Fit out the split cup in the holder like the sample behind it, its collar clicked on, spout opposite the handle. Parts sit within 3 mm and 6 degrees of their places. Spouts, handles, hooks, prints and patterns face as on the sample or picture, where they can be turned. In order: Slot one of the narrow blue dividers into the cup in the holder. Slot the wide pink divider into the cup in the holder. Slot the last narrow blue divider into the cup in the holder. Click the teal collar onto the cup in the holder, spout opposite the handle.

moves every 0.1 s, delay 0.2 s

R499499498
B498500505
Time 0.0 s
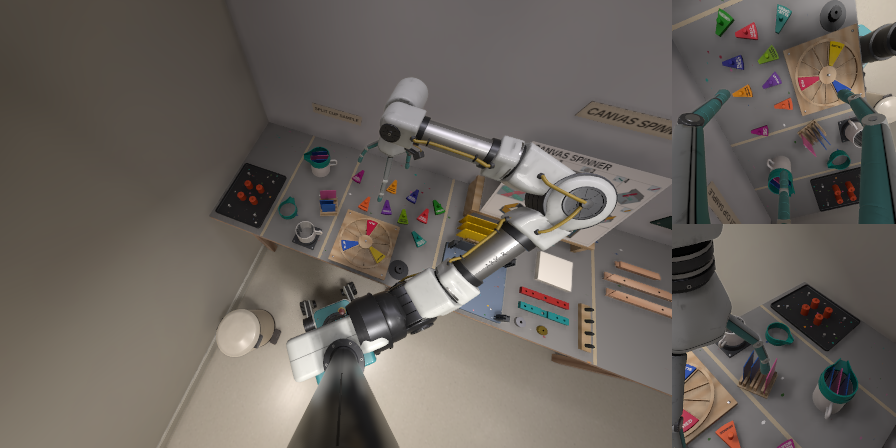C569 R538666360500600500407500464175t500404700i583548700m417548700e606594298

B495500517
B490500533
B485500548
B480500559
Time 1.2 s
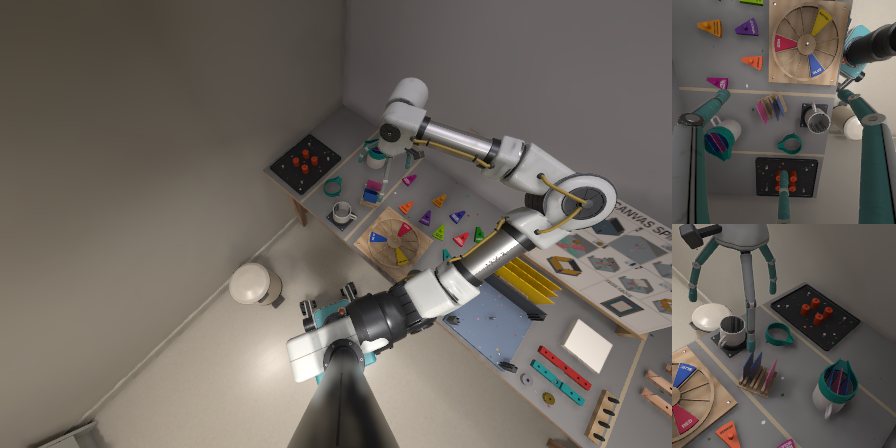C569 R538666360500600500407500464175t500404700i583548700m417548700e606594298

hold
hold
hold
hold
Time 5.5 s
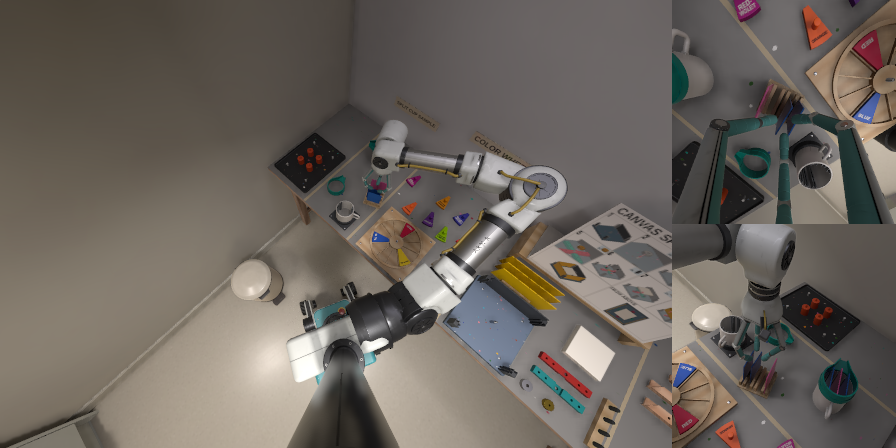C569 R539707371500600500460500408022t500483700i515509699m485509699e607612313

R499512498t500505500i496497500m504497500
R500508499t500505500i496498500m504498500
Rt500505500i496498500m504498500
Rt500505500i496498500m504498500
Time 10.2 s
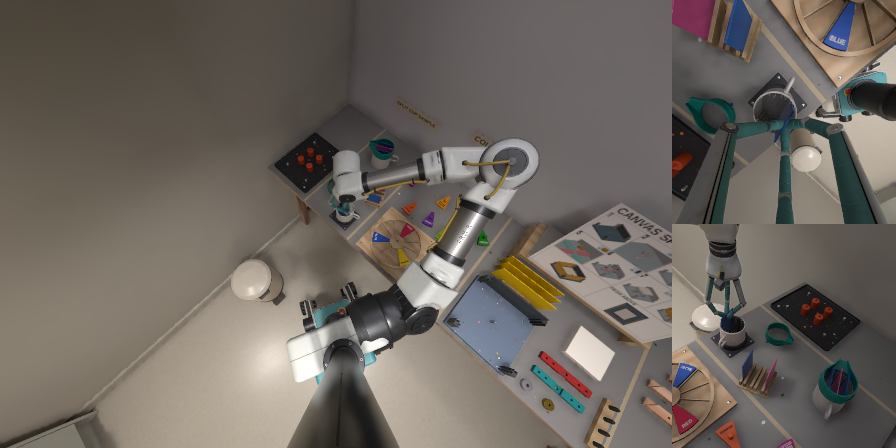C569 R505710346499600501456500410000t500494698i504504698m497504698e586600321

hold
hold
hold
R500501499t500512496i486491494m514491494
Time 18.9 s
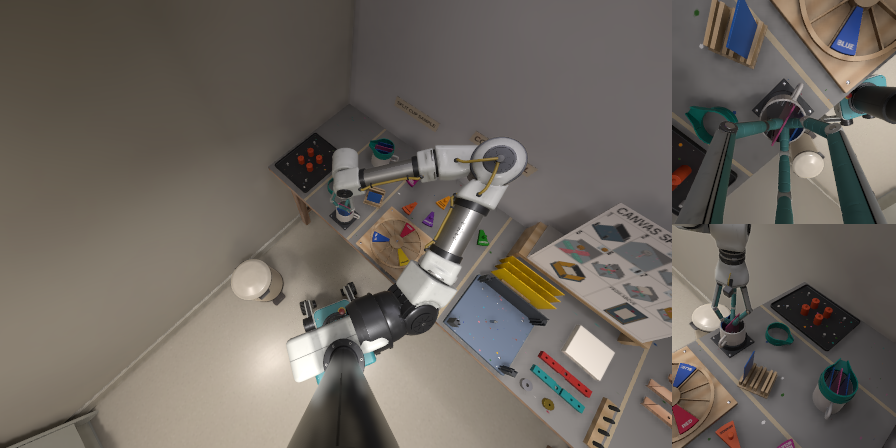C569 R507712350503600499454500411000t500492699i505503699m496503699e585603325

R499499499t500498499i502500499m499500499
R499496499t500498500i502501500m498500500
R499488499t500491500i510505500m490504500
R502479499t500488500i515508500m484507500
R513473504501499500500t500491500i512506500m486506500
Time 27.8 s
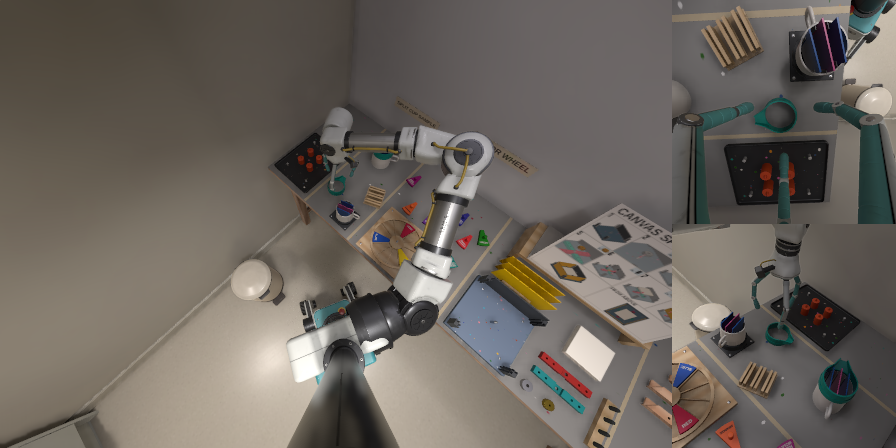C569 R498708384500600499401500489104t500442699i550529699m450529699e570610334

R499528502501513500500
R500518499
R500509498
R500505498500500500500
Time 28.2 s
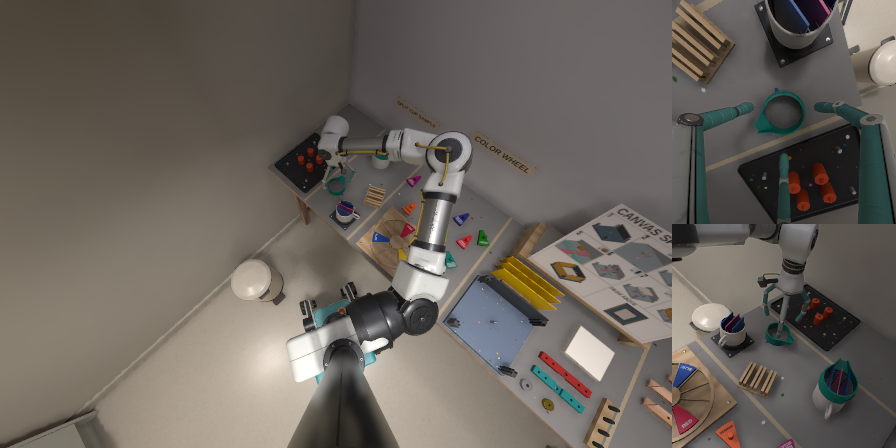C569 R497720387500600500401500515104t500442699i551529699m450529699e566613337

hold
R499502499
hold
hold
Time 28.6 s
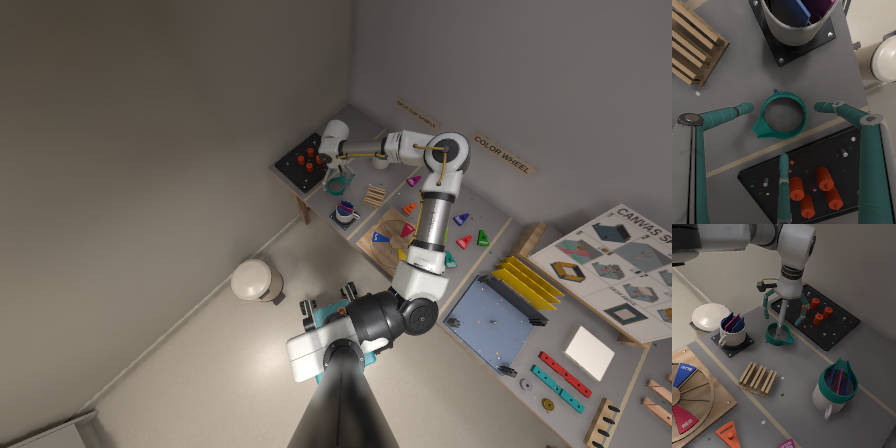C569 R497722387500600500401500516104t500442699i551529699m450529699e566614337

hold
R500505497t500503500i497498500m503498500
R501511496t500505500i495497500m505497500
R501516496t500505500
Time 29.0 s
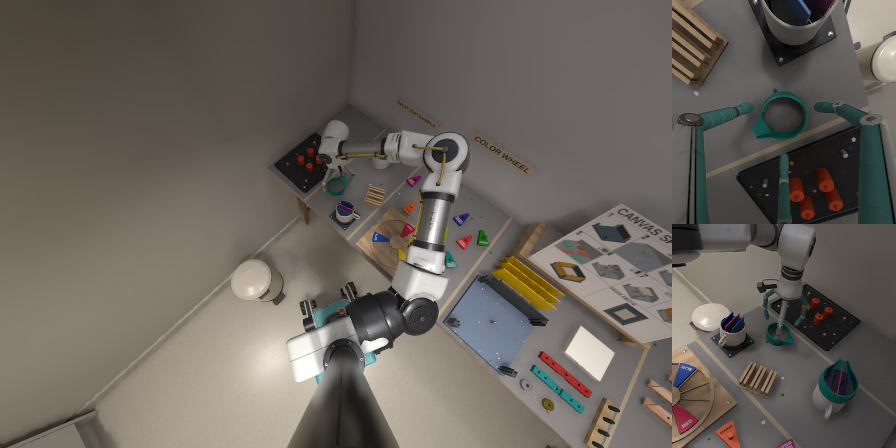C569 R497723387500600500401500516103t500442699i550529699m450529699e566614337

R501517497t500505500i495497500m505497500
R500513498t500505500i495497500m505497500
R499509498t500505500
Rt500505500i496498500m504497500
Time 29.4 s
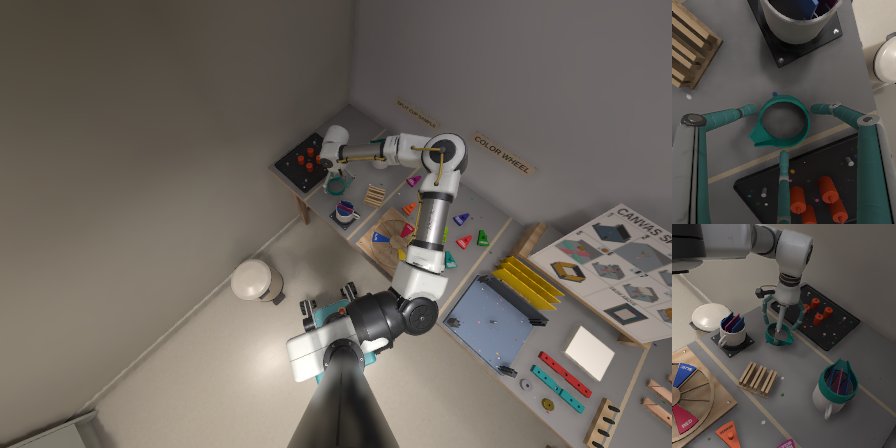C569 R497728387500600500401500516089t500449699i544525699m456525699e566616338

Rt500505500i496498500m504497500
Rt500505500i496498500m504498500
Rt500501500i500499500m504498500
Rt500508499i489493499m511494499
R500497499t500525495i468481493m531482493
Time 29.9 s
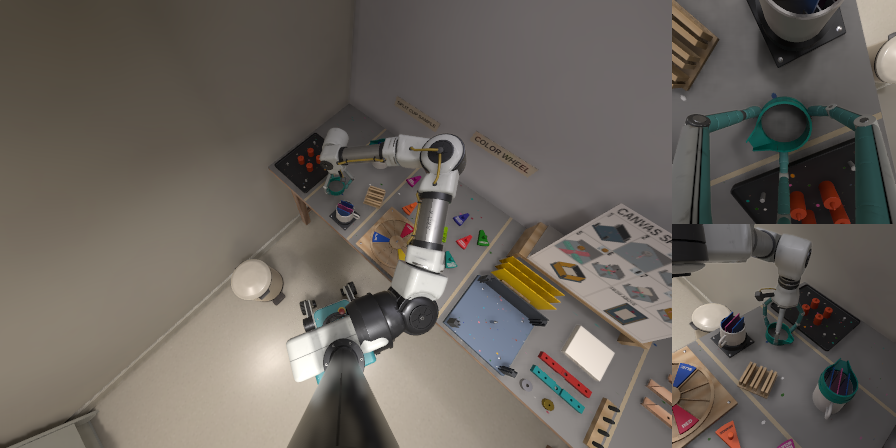C569 R497730387500600500401500516080t500454699i540524699m460523699e565617338

R500488499t500541489i449471482m549472483
R500476499500499500500t500544487i445469478m553469479
R500463497500489500500t500542488i445468478
R500455495500478500500t500540489i445466478m554468478
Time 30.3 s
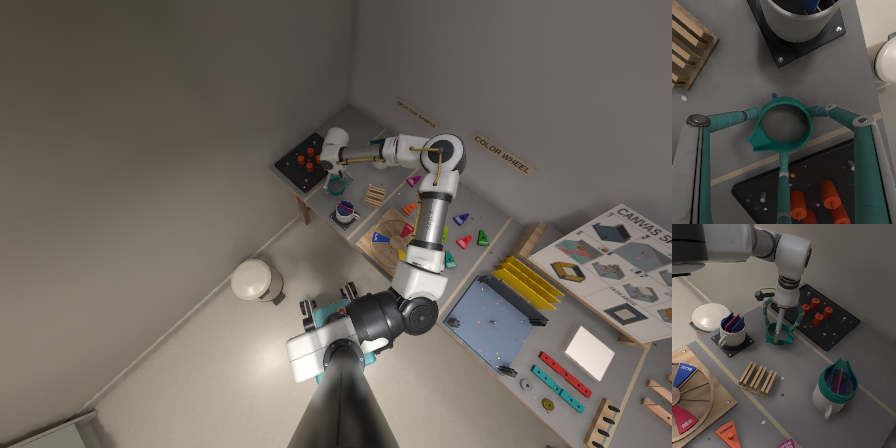C569 R497728387500600500401500516075t500458698i539523699m462522699e566616338

R501454492500467500500
R502457490500461500500m554469478
R503462485500458500500
R504466481500457500500
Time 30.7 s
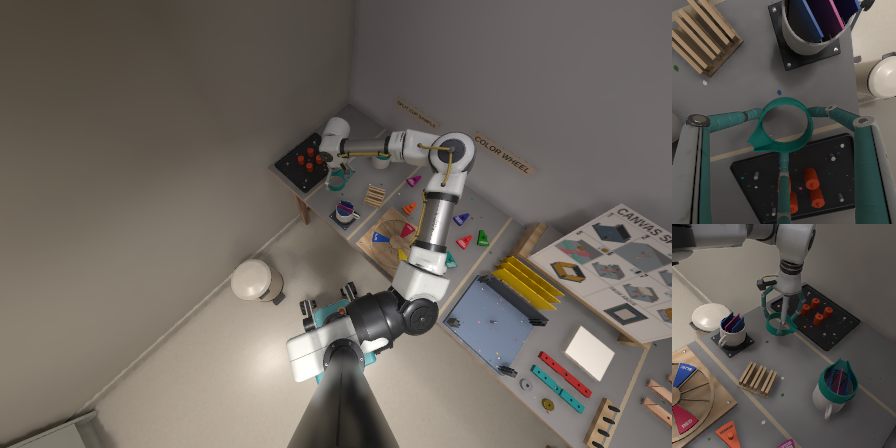C569 R498714385500600500401500490074t500459698i539524699m462522699e570611335

R506471475500456499500
R507476471500456499500
R509483467500456499500e526504491
R509488464500456500500
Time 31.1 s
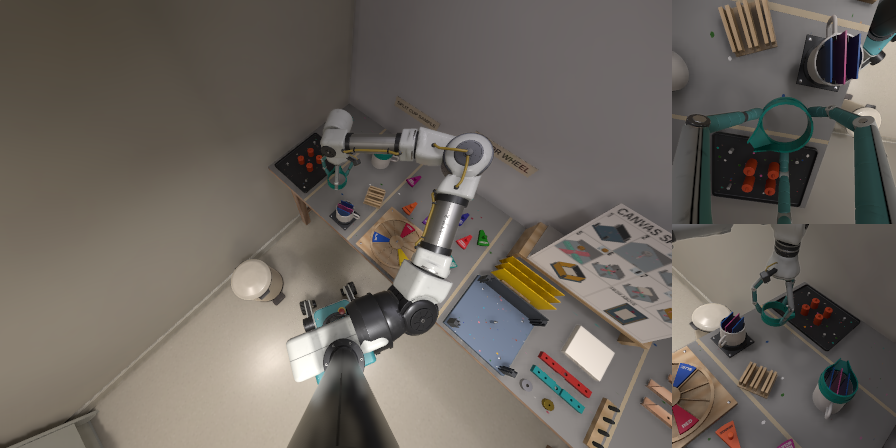C569 R499703379500600500418500443074t500459698i539524699m462522699e577609331

R510493463500456500500
R510496462500457500500
R510498461499457500500
R509499461499458500500i445467478m555470478
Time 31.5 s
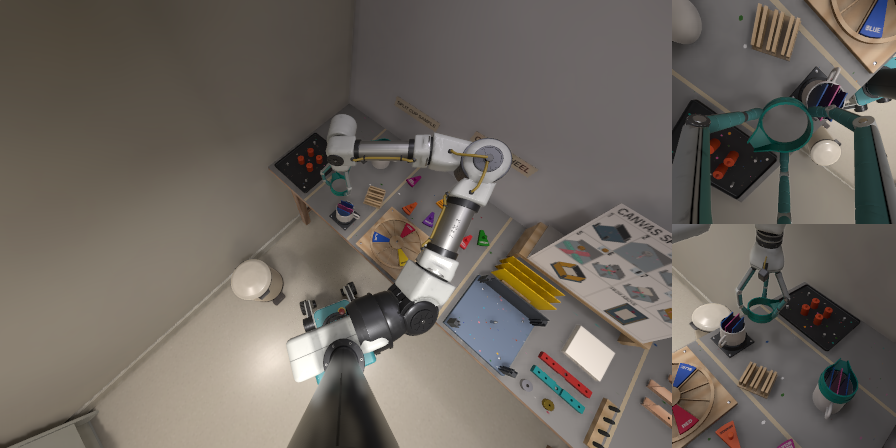C569 R503700368500600501456501410074t500459698i539524699m462522699e586610328

R509501462499465500500e522510492
R509504465500475499500e520511493
R506506475500486499500e514509496
R503507486
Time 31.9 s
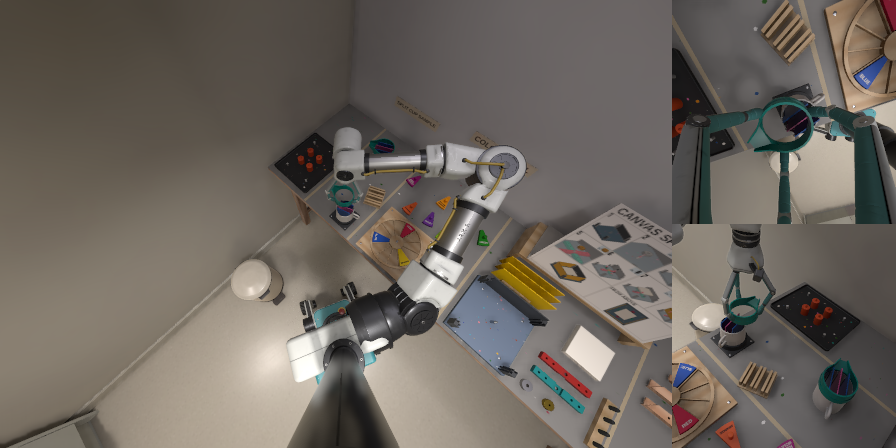C569 R506700355500600500501500400074t500459698i539524699m463523699e593613325

R500506495
R499505498499500500500
R499503498
hold
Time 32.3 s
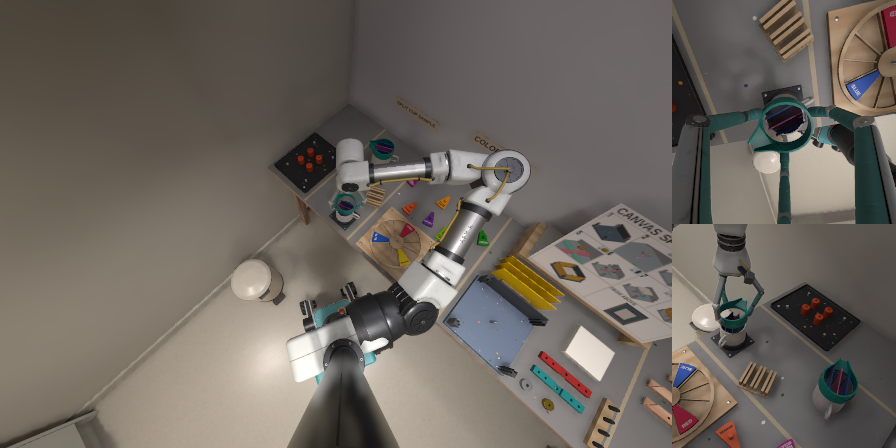C569 R508703351500600500509500400074t500459698i539524699m463523699e594614325

R499500499
hold
hold
hold
R500499498t500539490i445468478
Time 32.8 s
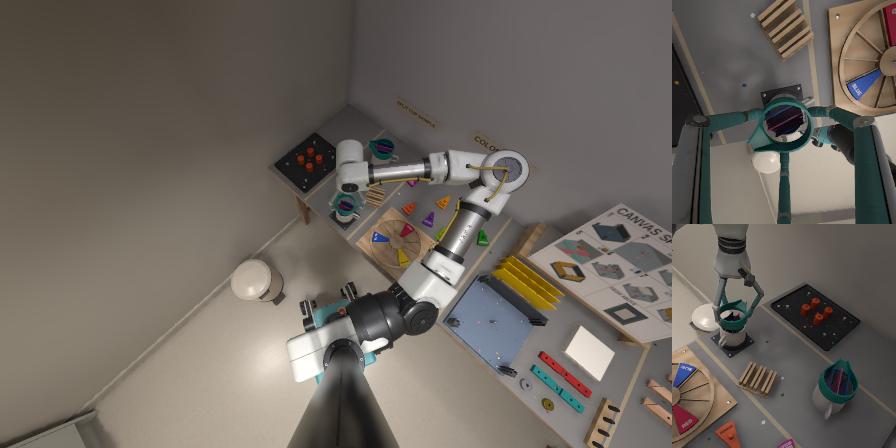C569 R507704351500600500509500400074t500459698i539524699m463523699e594614325

hold
R499500499
R497502499498500500500
R496507499
R497512499498500500500
R498515499i444468477
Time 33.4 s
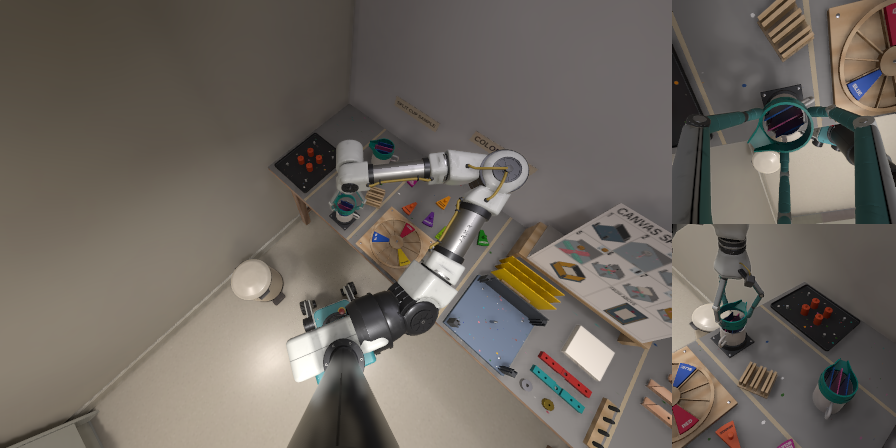C569 R507704351500600499509499400074t500459698i539524699m463523699e593615326

R499515499
R500514499
R500513499m555471477
R499513499
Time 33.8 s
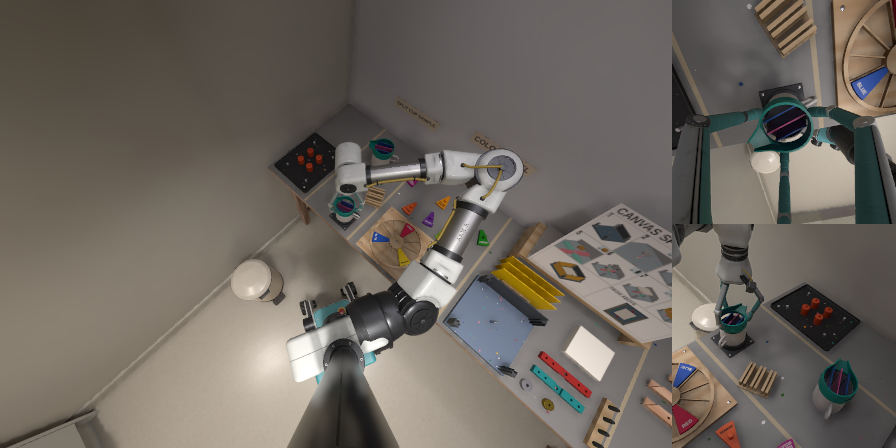C569 R507709351500600497509497400074t500459698i539524699m462523699e592616327

R499512499i445469478
R500514499
Rt500540489i446467480m552468480
R500509499
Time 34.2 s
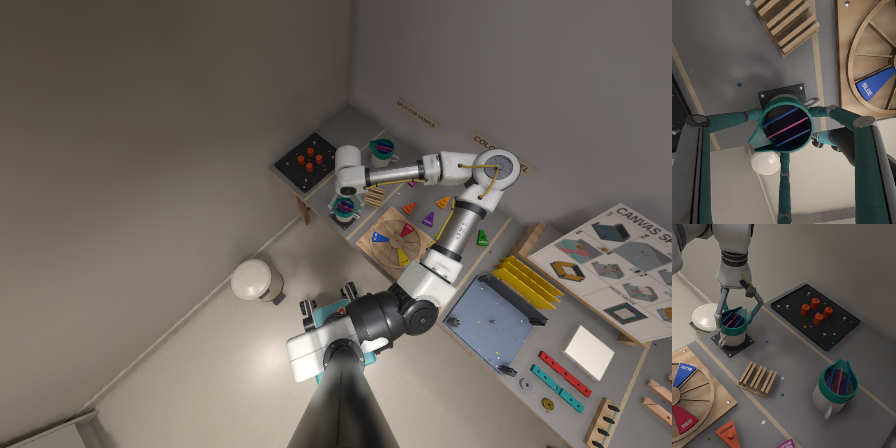C569 R506712352500600498509498400074t500459698i540524699m463523699e592617329

R500503498
R500499498
R500496498
R500495498
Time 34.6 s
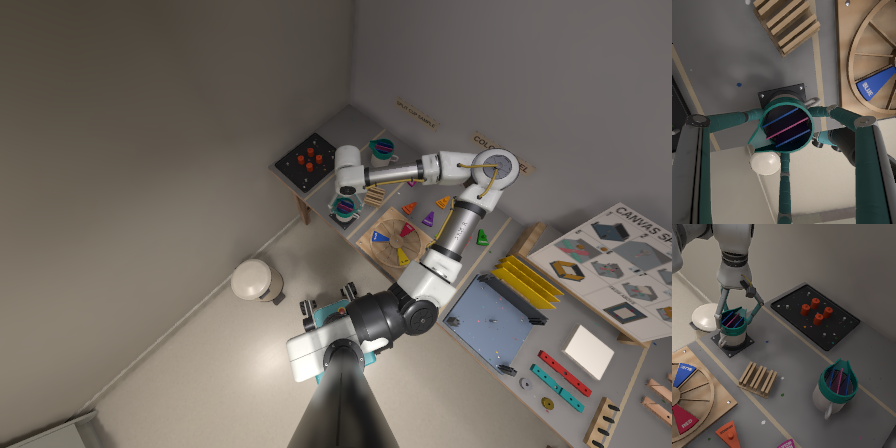C569 R507712352500600497509497400073t500460697i539524699m464522698e592617329

hold
hold
hold
hold
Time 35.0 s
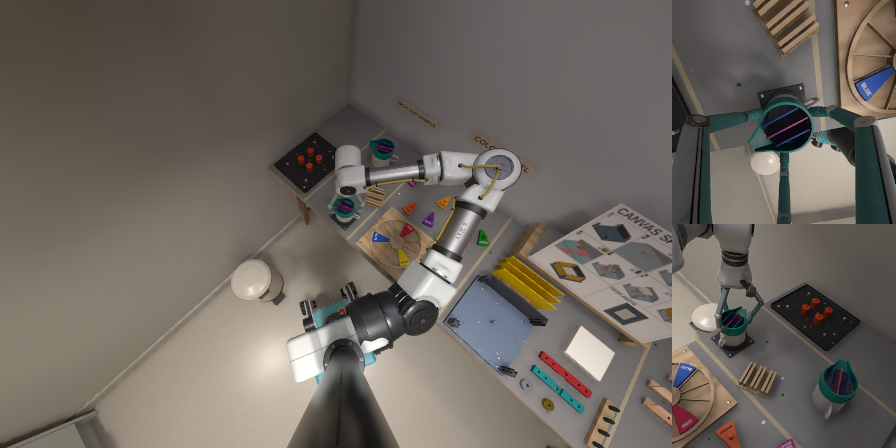C569 R507711351500600497509497400074t500459697i539524699m463522699e592616327

hold
R500499499t500521496i471483494m528484493
R500500499t500501500i499500500m501500500
Rt500499500i501500500m499500500
R499500499t500498500i501500500m499500500
Rt500498500i501500500m499500500
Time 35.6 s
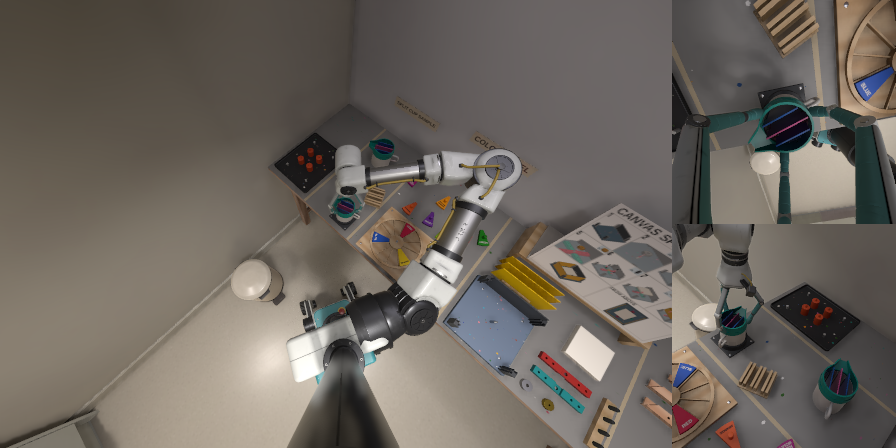C569 R507711351500600497509497400077t500458698i541525699m461524699e592616327

R499497498t500498500i501501500m499500500
R499490498t500490501i507504500m493503500e504501498
R499480498t500485501i512506500m488506500e505498496
R500465499t500485501i512506500m487507500e505493493
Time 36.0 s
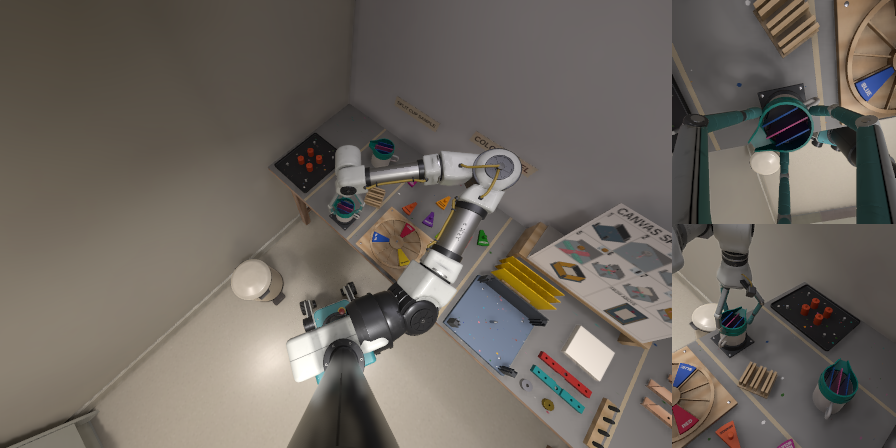C569 R507711351500600497509497400084t500453698i544526699m459524699e592616327

R499452499t500491501i506503500e504486490
R499445499i501500500m497502500e503483489
R499444498e501482489
R499454498e501485491
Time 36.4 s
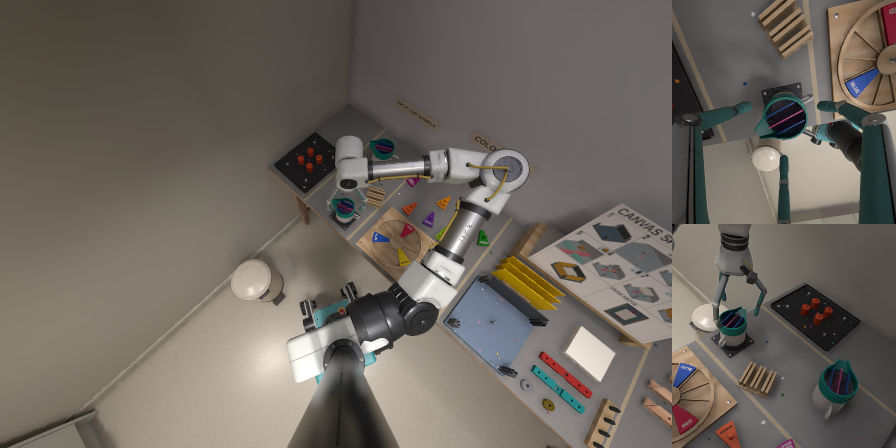C569 R507697351500600498509498400112t500438699i554532699m446531699e593612324

R500466498e500490494
R499480498
hold
R499497499
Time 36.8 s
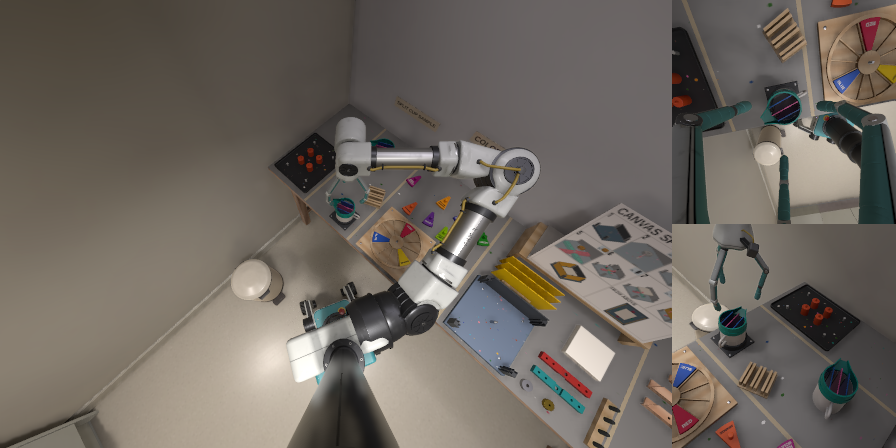C569 R507684351500600498509498400112t500438700i554531699m446531699e593607322

hold
R500499499
hold
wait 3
R500500498
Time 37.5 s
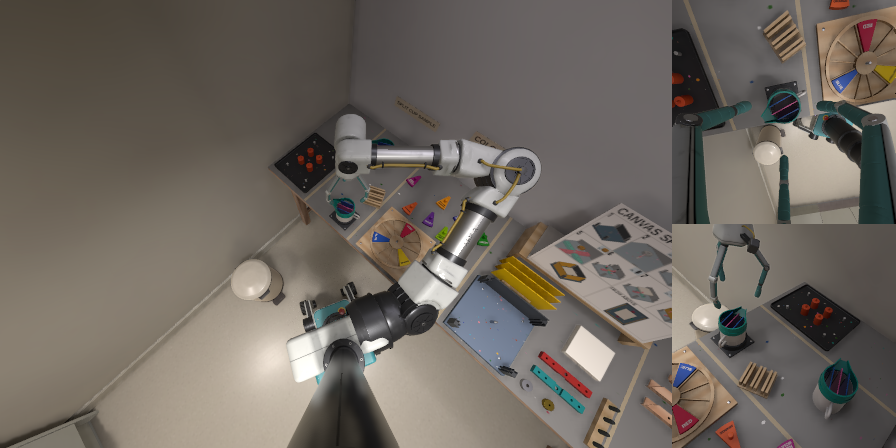C569 R507684351500600497509497400112t500438700i554531699m446531699e593607322

hold
hold
R499499499
hold
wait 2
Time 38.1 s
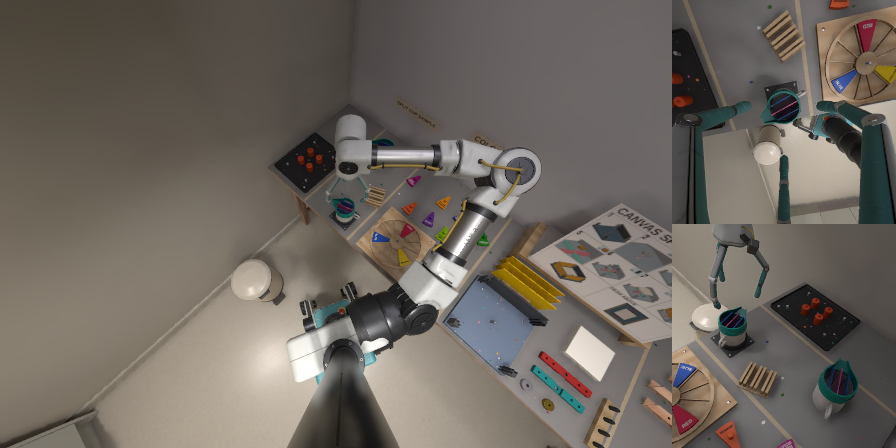C569 R507684351500600497509497400112t500438700i554531699m446531699e593607322

hold
hold
hold
hold
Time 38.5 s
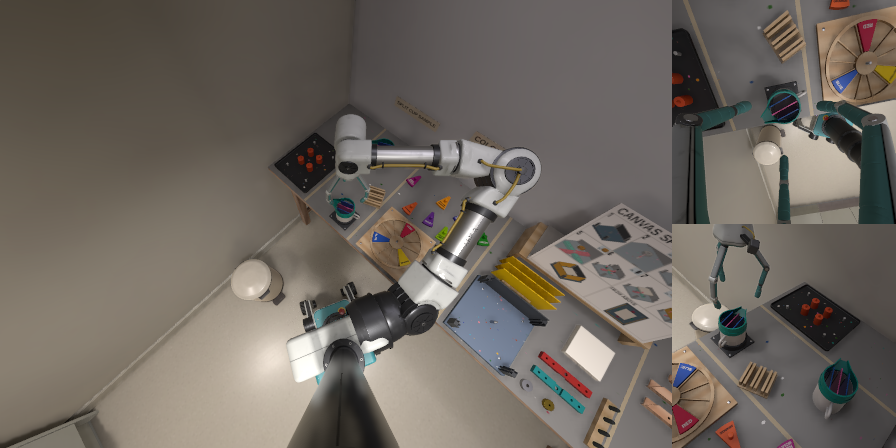C569 R507684351500600497509497400112t500438700i554531699m446531699e593607322

hold
hold
hold
hold
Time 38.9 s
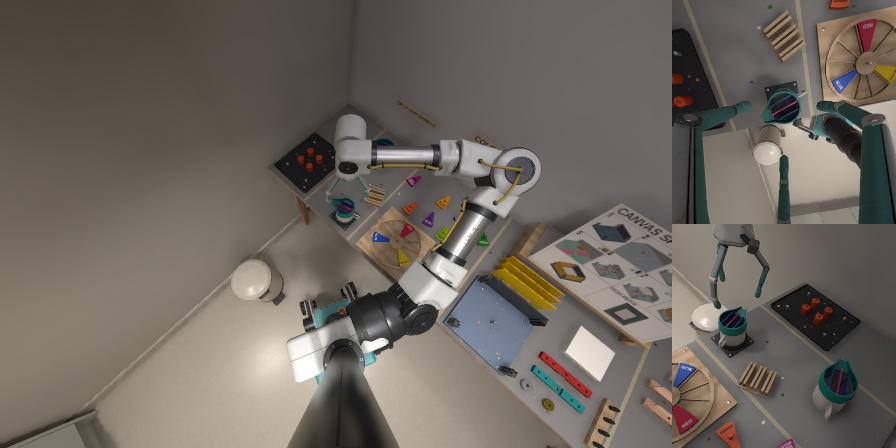C569 R507684351500600497509497400112t500438700i554531699m446531699e593607322

done
